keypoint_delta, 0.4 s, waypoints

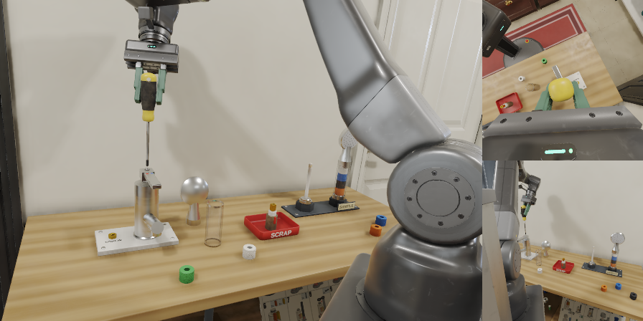R -191 83 748, 4 88 -48, -100 -1 -9, 33. Base. Camera 415, 2 26 96, 100 -8 0

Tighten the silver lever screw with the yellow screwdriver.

R500510499468501498531501503 B500500500
